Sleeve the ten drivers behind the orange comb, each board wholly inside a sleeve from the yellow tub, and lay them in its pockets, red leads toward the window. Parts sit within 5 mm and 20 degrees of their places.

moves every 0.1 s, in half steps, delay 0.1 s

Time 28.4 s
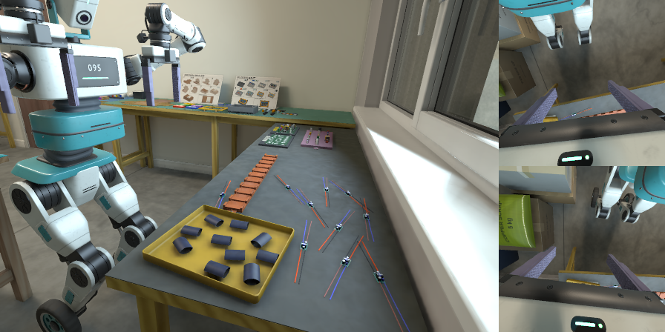C520 R386523404500600500537500593128e315459380 L428528486500600500537500593128e440471559

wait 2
R500500498500502500500
R498500494502506498500
R496498492502510496500
R495498488502512496500e482502503
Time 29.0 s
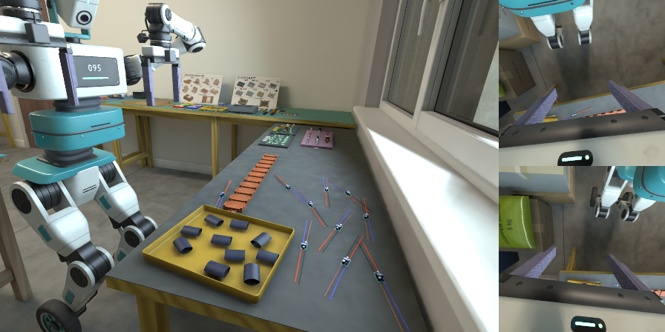C520 R386522403501600501540499592128e314460380 L428528486500600500537500593128e440471559

R495500486502516496500e480502503
R495500484504520496500e476508499
R491500482506522494500e472514499
R491500480508524494500e468518499
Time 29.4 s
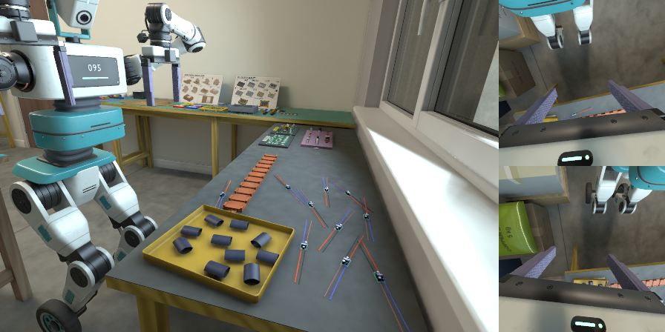C520 R385522400505600503551495586128e310461380 L428528486500600500537500593128e440471559

R491502480508526494500e468520497
R491504480510530492500e466524496
R491506482512532493500e464528496
R493508482514532493500e466532496
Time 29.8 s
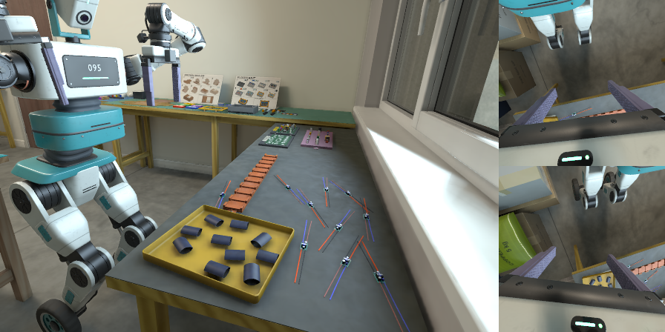C520 R383523395512599510568485572128e302466379 L428528486500600500537500593128e440471559

R495510484514532493500e468534495
R497512488516532493500e470540493
R498514492520530493500e472544493
R502516496522530495500e478546491
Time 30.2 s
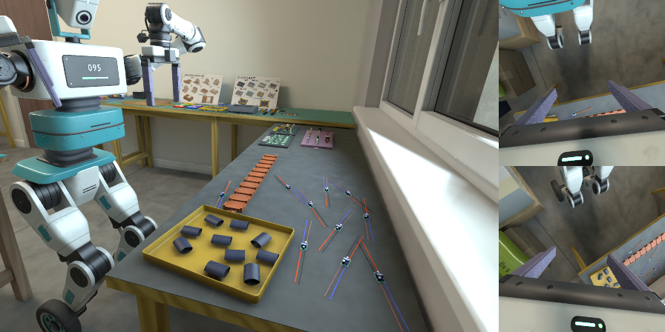C520 R382525392521596518582473551128e295474378 L428528486500600500537500593128e440471559

R506516500524530495500e484550489
R512518507524528497500e491550488
R515520513524526497500e497550488
R519520517526524499500e503552486
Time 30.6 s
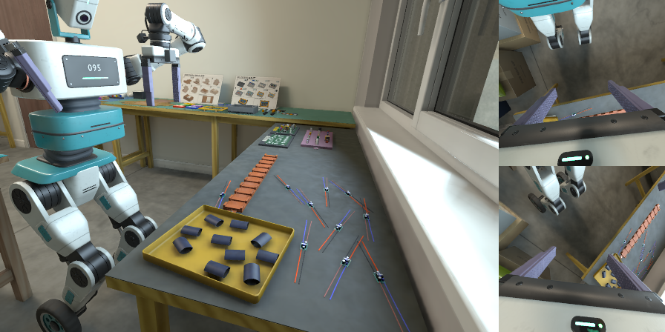C520 R384529393529591530589462525128e291485375 L428528486500600500537500593128e440472559

R523518523526520501500e509550484
R527516527524518503500e517546483
R531514531524516503500e523542483
R532514536522514505500e529536481
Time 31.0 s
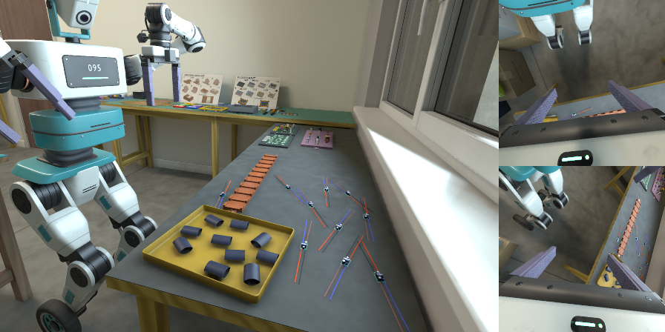C520 R389533398534584543592460504128e293496372 L428528486500600500537500593128e440471559

R532512540522512507500e535528482
R532510544520510509500e537522484
R530508543516508511500e541520486
R528508541511508513500e545514484
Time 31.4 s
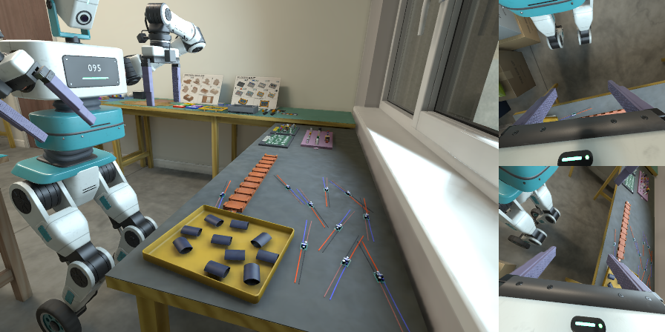C520 R396535407533578552594467490128e300503369 L428528486500600500537500593128e440472559

R526506539509508512500e543500488 Le500496500
R522506539507506512500e539492490 Le498498500
R522504539505508514500e542486492 Le498502500
R521506533501508516500e542482494
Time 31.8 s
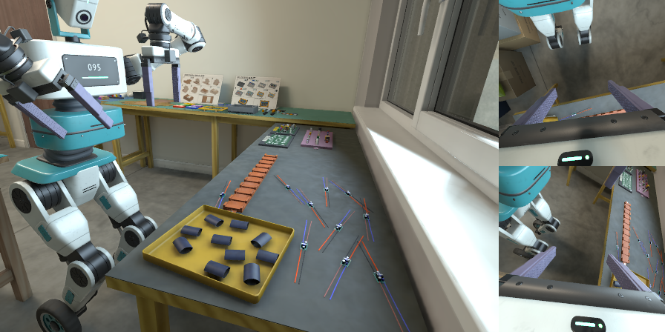C520 R401537416529578556596477483128e309504366 L428528486500600500537500593128e440471559

R517506527499508514500e534480496
R511506521497508514500e530476497
R509508516495508514500e528470499
R509508512495510512500e524472501
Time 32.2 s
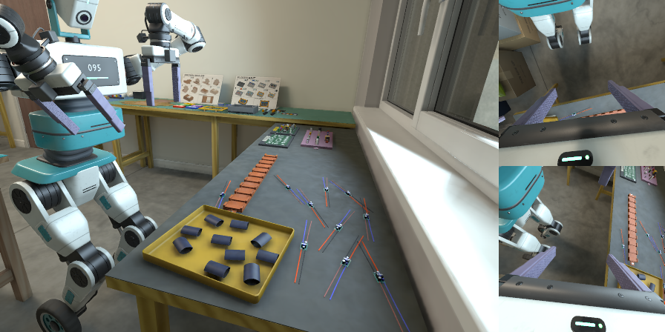C520 R405538422523582553597488477128e318499365 L428528486500600500537500593128e440471559

R508506508493510512500e520474501
R504506504493510512500e518470503
R504504500494510510500
R504504496494510508500e508474504
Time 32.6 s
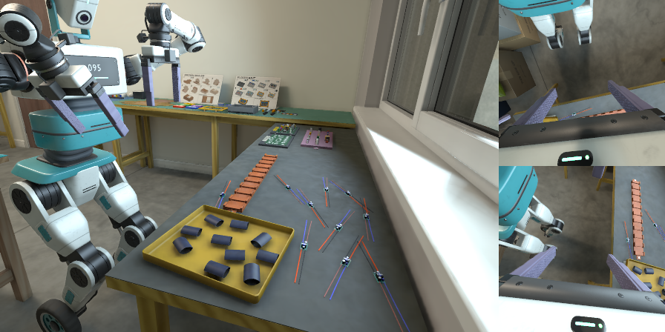C520 R406540423519586548595495470128e323493365 L428528486500600500537500593128e440471559

R502504494492510508500
R502502494494510506500e508474506
R500504496494508506500
R500502494496506504500e502484504
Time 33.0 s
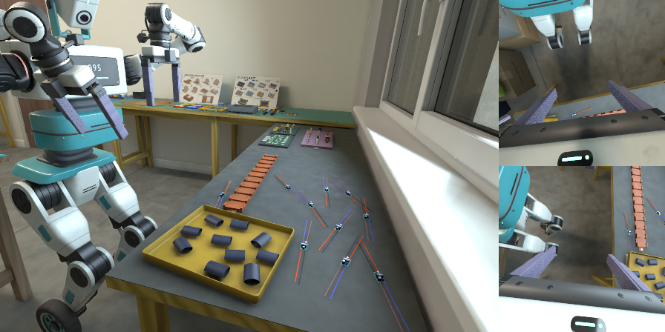C520 R407540422518589542593499463128e325487366 L428528486500600500537500593128e440471559

R500502494496504504500
R500500496498504502500
R500500498498502502500
hold
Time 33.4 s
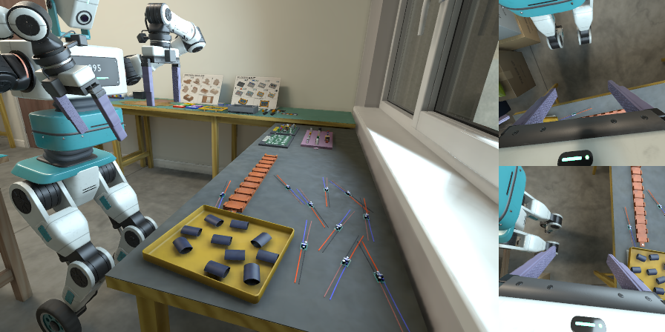C520 R407541421517590539592500460128e326485367 L428528486500600500537500593128e440471559

hold
hold
B500500497
B500500487
B500500473
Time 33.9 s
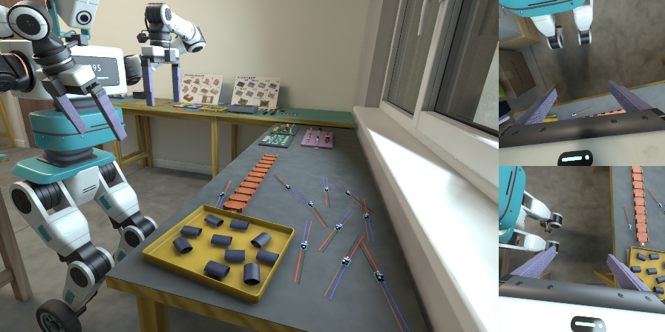C520 R407541421517591539592500460128e326485367 L428528486500600500537500593128e440471559

B500500459
R498500498 L498500498 B500500446
B500500437
B500500432
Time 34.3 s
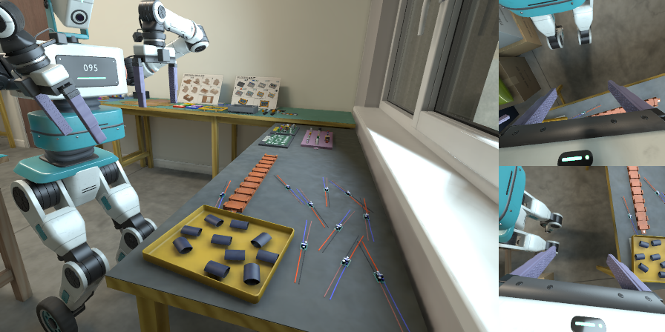C520 R397541413521591536586500449128e310485369 L426528475500600500547500588128e446471547

R498500500 L500500498 B500500430
R498500500500502500500 B500500431
R500500500 L500500500 B500500436
R502500500500500500500 B500500444
